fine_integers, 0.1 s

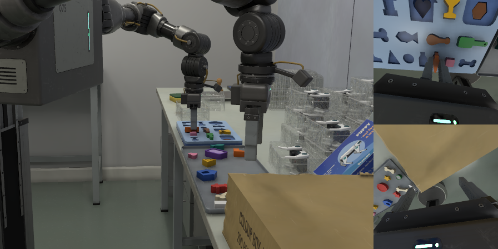R 582 -206 204, 0 0 -100, 0 -100 0, 110. L 305 583 51, 0 0 -100, 18 -98 0, 15. Camera 656 -1138 452, -21 95 -22, 98 22 2
58182,-20635,20391,31414,-7,-5,11000,30466,58274,5059,31282,2864,50,1464

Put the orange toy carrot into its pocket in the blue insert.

58186,-20643,20388,31415,-27,-5,11000,30437,58303,4620,31281,2865,57,40
